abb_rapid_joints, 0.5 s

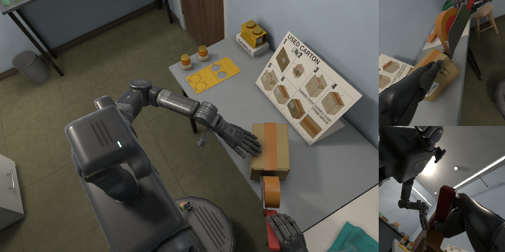R joints -3 26 7 81 145 -102 -104, 299 -224 174, 14 98 -12, -13 13 98, 16, tips 19 29 124, 20 61 126, 4 58 125, -13 58 120, -28 57 109. L joints 44 46 -63 120 51 -60 11, 376 81 121, 2 -1 -100, -56 83 -2, 30, tips 56 -104 75, 27 -144 97, 4 -153 102, -18 -145 97, -40 -123 85. Torso joints 356. Base. Camera 89 -280 1123, 17 48 -86, 83 -55 -14
T_ROB_R: MoveAbsJ [-3.4,26.0,6.8,80.7,145.3,-101.8,-103.9], vmax, fine, tool0;
T_ROB_R: g_MoveTo 15.7;
T_ROB_R: Set_thumb [18.8,28.9,124.1];
T_ROB_R: Set_index [19.6,61.2,125.7];
T_ROB_R: Set_middle [4.2,58.0,125.2];
T_ROB_R: Set_ring [-12.6,58.1,120.3];
T_ROB_R: Set_little [-27.7,56.6,109.3];
T_ROB_L: MoveAbsJ [43.7,45.6,-63.3,120.3,51.2,-59.7,10.9], vmax, fine, tool0;
T_ROB_L: g_MoveTo 29.7;
T_ROB_L: Set_thumb [55.7,-103.8,74.7];
T_ROB_L: Set_index [27.2,-143.8,96.7];
T_ROB_L: Set_middle [4.3,-153.1,102.3];
T_ROB_L: Set_ring [-17.8,-144.8,97.5];
T_ROB_L: Set_little [-39.6,-123.1,85.3];
Set_torso [356.4];
Set_base [0.0,0.0,0.0];

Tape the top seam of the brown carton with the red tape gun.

T_ROB_R: MoveAbsJ [-10.6,29.6,8.2,94.7,144.7,-86.5,-96.2], vmax, fine, tool0;
T_ROB_R: g_MoveTo 0.6;
T_ROB_R: Set_thumb [7.8,54.9,114.1];
T_ROB_R: Set_index [19.8,43.0,118.1];
T_ROB_R: Set_middle [4.5,53.1,123.0];
T_ROB_R: Set_ring [-12.5,57.2,119.8];
T_ROB_R: Set_little [-27.5,57.0,109.3];
T_ROB_L: MoveAbsJ [44.3,44.6,-64.3,119.1,52.1,-61.9,10.4], vmax, fine, tool0;
T_ROB_L: g_MoveTo 14.6;
T_ROB_L: Set_thumb [55.7,-103.8,74.8];
T_ROB_L: Set_index [27.1,-143.7,96.8];
T_ROB_L: Set_middle [8.7,-136.7,117.4];
T_ROB_L: Set_ring [-17.5,-144.8,97.5];
T_ROB_L: Set_little [-39.6,-123.4,85.5];
Set_base [0.1,0.1,0.0];
